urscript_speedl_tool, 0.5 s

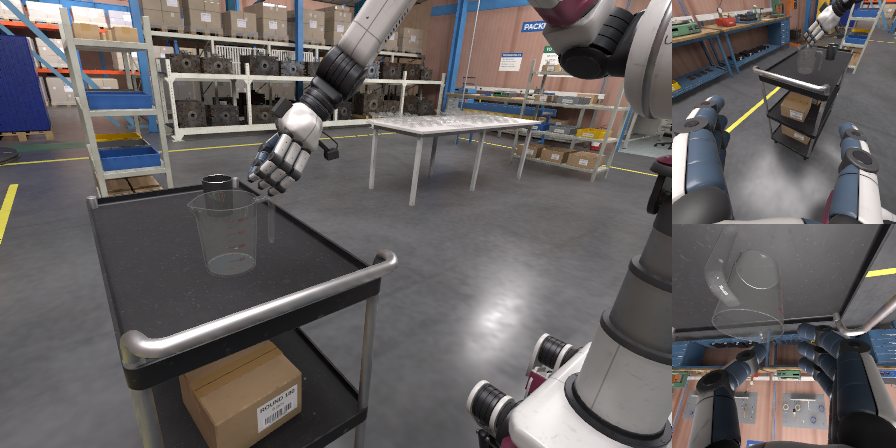R -128 178 626, -60 76 -27, 48 6 -87, 36, tips 0 -30 145, 23 24 147, 0 24 147, -23 24 147. L 358 135 280, -88 32 35, 40 10 91, 126, tips 0 76 145, 23 -74 147, 0 -74 147, -23 -74 147. Camera 1230, 2 39 92, 100 -4 0

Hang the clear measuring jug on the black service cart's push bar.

speedl(in_tool([-0.014, -0.004, 0.035, 0.03, -0.19, 0.02]), a=5) # right
rq_move(191) # right
set_thumb([0.000, 0.013, -0.001]) # right
set_index([0.000, -0.001, 0.000]) # right
set_middle([0.000, -0.001, 0.000]) # right
set_ring([0.000, -0.001, 0.000]) # right
speedl(in_tool([0.000, 0.000, 0.000, 0.00, 0.00, 0.00]), a=5) # left
rq_move(0) # left
set_thumb([0.000, 0.000, 0.000]) # left
set_index([0.000, 0.000, 0.000]) # left
set_middle([0.000, 0.000, 0.000]) # left
set_ring([0.000, 0.000, 0.000]) # left
